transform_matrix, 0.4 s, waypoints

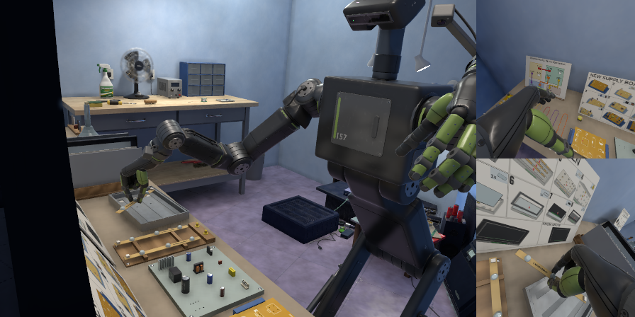R 559 -377 92, 0 0 -100, 67 -74 -1, 2, tips 15 35 125, 16 60 126, 6 44 70, -10 41 62, -21 40 56. L 433 334 388, 36 -42 -83, -76 -66 1, 96, tips 15 12 123, 21 -106 124, 4 -106 125, -13 -107 122, -28 -104 102. Base. Camera 885 567 513, -56 -78 -29, -82 57 5
right matrix: 0.739 0.673 -0.005 0.559 0.673 -0.739 0.003 -0.377 -0.001 -0.006 -1.000 0.092; gripper: 0.002; thumb: 0.015 0.035 0.125; index: 0.016 0.060 0.126; middle: 0.006 0.044 0.070; ring: -0.010 0.041 0.062; little: -0.021 0.040 0.056
left matrix: 0.548 -0.755 0.358 0.433 -0.627 -0.655 -0.421 0.334 0.553 0.006 -0.833 0.388; gripper: 0.096; thumb: 0.015 0.012 0.123; index: 0.021 -0.106 0.124; middle: 0.004 -0.106 0.125; ring: -0.013 -0.107 0.122; little: -0.028 -0.104 0.102
base: 0.000 0.000 0.000

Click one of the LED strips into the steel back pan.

right matrix: 0.740 0.672 -0.010 0.563 0.672 -0.740 0.008 -0.382 -0.002 -0.012 -1.000 0.087; gripper: 0.000; thumb: 0.015 0.039 0.124; index: 0.016 0.056 0.125; ring: -0.010 0.040 0.062; little: -0.021 0.040 0.057
left matrix: 0.549 -0.757 0.354 0.438 -0.630 -0.653 -0.419 0.328 0.549 0.007 -0.836 0.388
base: 0.000 0.000 -0.001
